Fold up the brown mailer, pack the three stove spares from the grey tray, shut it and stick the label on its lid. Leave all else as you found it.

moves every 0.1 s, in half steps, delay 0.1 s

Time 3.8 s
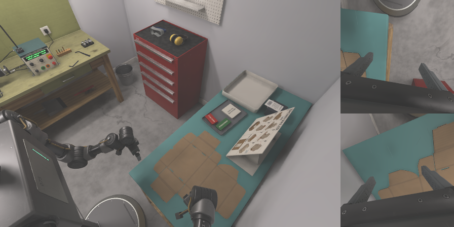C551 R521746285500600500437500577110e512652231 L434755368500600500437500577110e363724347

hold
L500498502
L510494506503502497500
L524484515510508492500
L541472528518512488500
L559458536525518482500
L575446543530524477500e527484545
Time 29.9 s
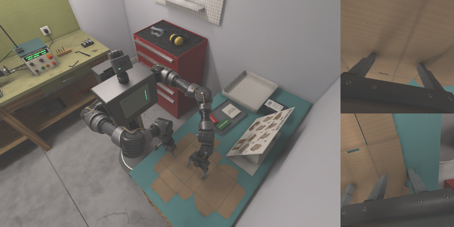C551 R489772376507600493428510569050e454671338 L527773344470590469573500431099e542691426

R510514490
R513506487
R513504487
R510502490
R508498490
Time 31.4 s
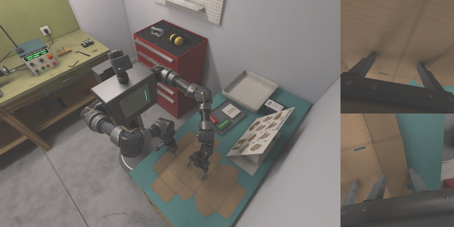C551 R491768373506600494428508569053e452668338 L528773344471590469573500431100e542691426

R515480484499500496500
R498486502
R480492519
R475512524498500500500
R482534518
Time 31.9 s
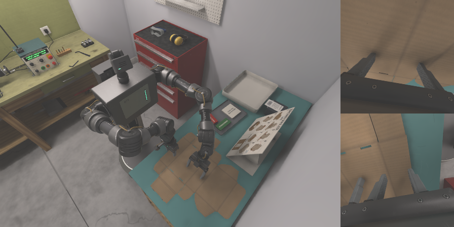C551 R491764373507600494428509568050e451665338 L528773344470590469573500431100e543691426

R494548508498500500500
R503546497
R505530493500500498500e507516503
hold
hold
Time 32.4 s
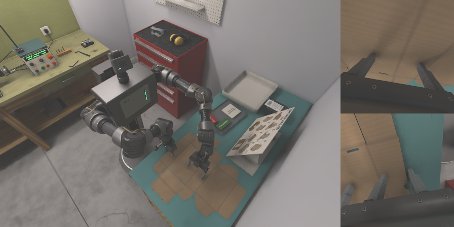C551 R489772375507599492428511568050e454671339 L528773344470590469573500431100e543691426

hold
hold
R502506498502500502500
R503510495503500503500
R503514495
R505514495
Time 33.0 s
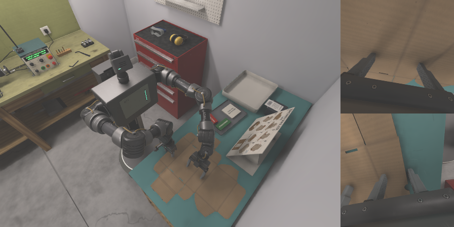C551 R489773375507600493428510568050e454671338 L528773344470590469573500431100e543691426

R510512492
R513506487
R513504487
R510502490
R508498492
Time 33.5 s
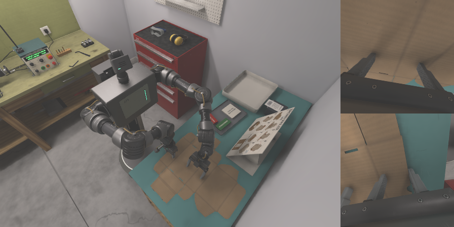C551 R490774374506600494427508568052e454673338 L528773344471590469573500431100e542691426

R508492492
R510486492
R510484490
R510482490
R512482489
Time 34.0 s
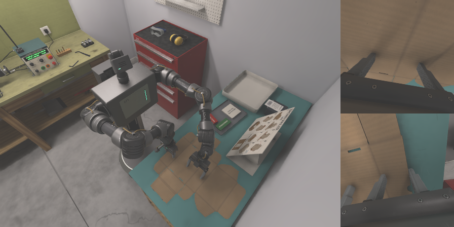C551 R490772374506600494427508568053e453671338 L528773344471590469573500431100e542691426

R512482489
R512482489
R513482487
R515482486
R515480486500500498500
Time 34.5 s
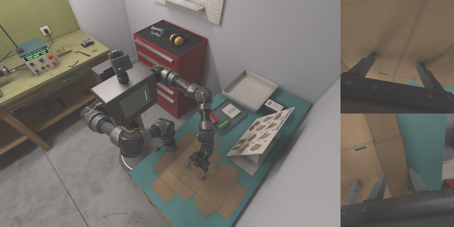C551 R492767373506600494427508568052e452667338 L528773344470590469573500431100e542691426

R513482487
R500484500
R485490514
R478510521498500498500
R481534517498500498500e515516511
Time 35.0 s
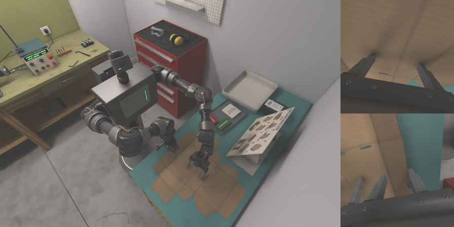C551 R491764374507600494428509568050e451665338 L528773344470590469573500431100e543691426

R493548506
R503544497500500498500
R505528495
hold
R502504498
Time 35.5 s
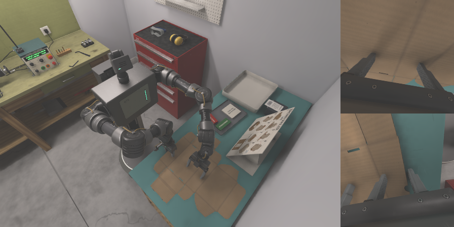C551 R489772375508599493428511568050e454670338 L528773344470590469573500431100e543691426

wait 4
R502502500
hold
hold
hold
R506506492
R513508487
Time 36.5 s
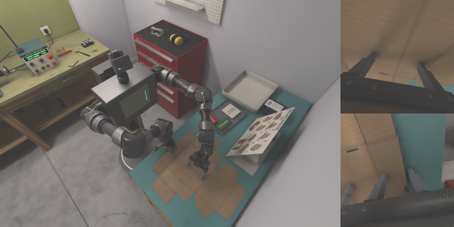C551 R489772375508599493428511568050e454671339 L528773344470590469573500431100e543691426

R515504484
R512494489
R513480487
R517470484
R520466479
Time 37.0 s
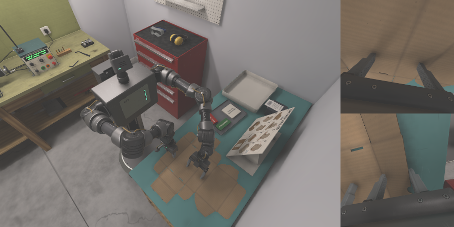C551 R491771373507600493427510568052e453670338 L528773344471590469573500431100e542691426

R522466479503500495489
R522472479506500490500
R523480476509500486481
R525488474513498485500 L497522503
R525494474515498484487
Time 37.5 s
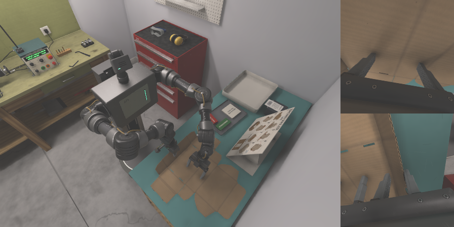C551 R495763369514599500428510568032e446666332 L528773344471590468573500431099e542691426

R525498474515498484500
R522500479515498484491e463514461
R510502490510498488500
R498506500
R497504503502500498500
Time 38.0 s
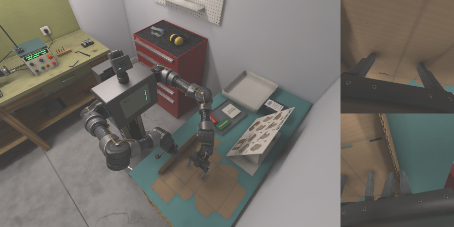C551 R498763367524597509428511568012e439669324 L528773344471590469573500431099e543691426

R500502500
hold
R502500498500500500488
hold
hold
hold
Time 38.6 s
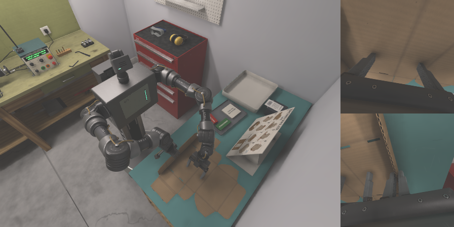C551 R498763367524597510428511568003e439669324 L528773344471590469573500431099e542691426

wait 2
L497502503
R500502498 L495488507
R480502511 L486484528
R455502527 L480488550
R437502539 L472496566
